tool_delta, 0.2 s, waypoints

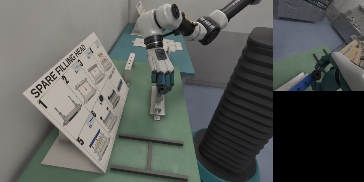R 110 335 496, 1 100 0, 38 0 -92, 33, tips 15 23 125, 24 71 126, 6 71 125, -10 40 66, -22 39 59. Base. Camera 470, 3 59 81, 100 -6 0

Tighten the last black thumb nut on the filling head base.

R500501500499501464501t500500500i501501500m500501500r500500499l501500500 B500500500
